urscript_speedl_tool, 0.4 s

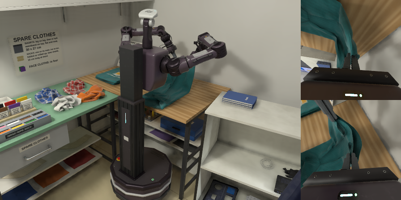R 365 618 2017, -27 85 45, 86 1 51, 4. L 239 620 2119, 49 85 -19, 35 1 94, 3. Base. Camera 1661, 1 43 90, 100 -2 0

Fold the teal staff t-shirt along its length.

speedl(in_tool([0.000, -0.008, -0.004, -0.01, 0.00, 0.00]), a=5) # right
rq_move(242) # right
speedl(in_tool([-0.001, -0.006, -0.007, -0.01, 0.00, 0.00]), a=5) # left
rq_move(255) # left
set_base([0.000, 0.000, 0.000])
